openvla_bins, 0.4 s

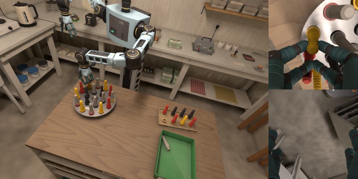R -527 -459 1172, -13 71 70, 76 52 -39, 112, tips 19 -66 131, 19 66 131, -19 66 131, -19 -66 131. L -333 -54 1017, -13 69 71, 81 49 -33, 9, tips 19 12 128, 19 -14 129, -19 -4 127, -19 5 127. Base. Camera 829, 13 -70 -70

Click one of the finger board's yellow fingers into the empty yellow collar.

128 128 128 128 128 128 255 128 128 128 128 128 128 128 128 128 128 128 128 128 127 127 128 129 128 39 128 157 144 128 89 158 128 95 157 128 161 156 128 128 128
